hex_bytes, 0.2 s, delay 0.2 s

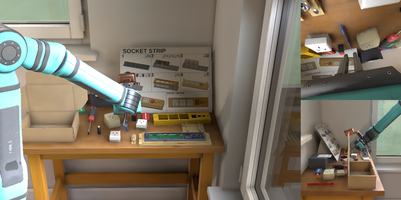R -100 857 1504, -8 65 76, -100 0 -10, 15. Base. Camera 918, 0 47 88, 100 0 0

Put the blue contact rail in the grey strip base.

85F7FE856800800800DC6800800800
